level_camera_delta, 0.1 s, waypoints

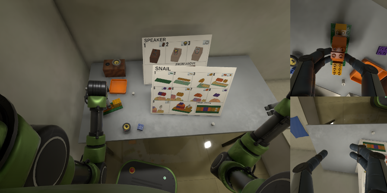R 571 548 264, 15 97 21, -98 18 -11, 56, tips 0 -37 146, 12 36 147, -12 36 146. L -228 730 394, 2 100 -5, -39 5 92, 25, tips 0 19 143, 12 -23 146, -12 -23 146. Base. Head 12 59. Camera 1560, 0 86 51, 100 0 0

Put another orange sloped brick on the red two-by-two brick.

R499500501499499500501t500499499i500500500m500501500 L500496500500500500485t500471485i500527490m500528489 B500500500 E500500
